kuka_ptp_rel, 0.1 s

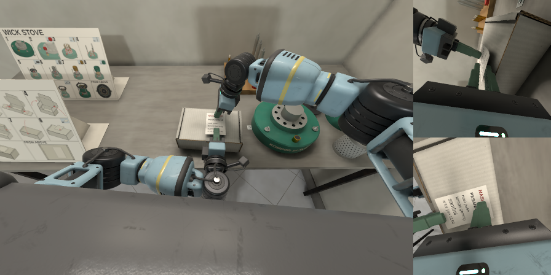R joints 109 14 -93 72 92 -70 -33, 575 -4 90, 0 26 -97, 100 0 0, 0. L joints 74 13 -96 110 -33 -100 0, 482 -5 91, 98 3 -20, -20 1 -98, 12. Torso joints 404. Base. Head 5 58. Camera 183 6 535, 53 4 -85, 8 -100 0

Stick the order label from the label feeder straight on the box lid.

L: GRIP(12.2)
